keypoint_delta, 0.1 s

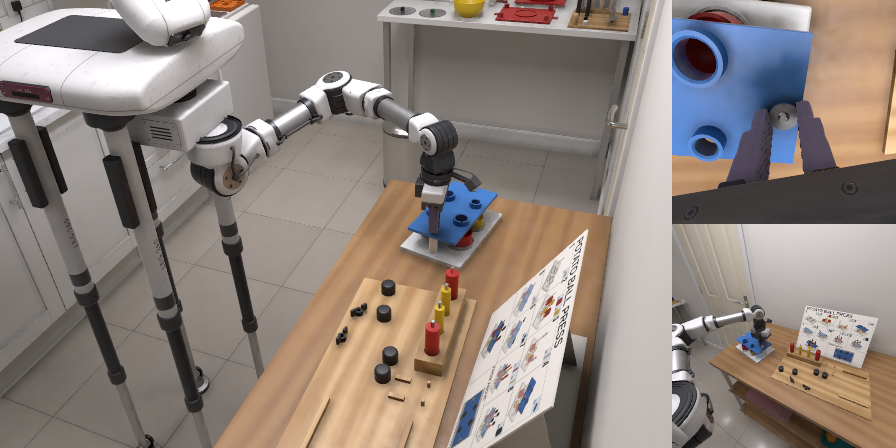R 176 869 1197, -1 100 1, -28 0 -96, 21. Base. Camera 967, -3 58 81, 100 6 0

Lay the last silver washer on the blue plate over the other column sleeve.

R500502500498501494501501506 B500500500
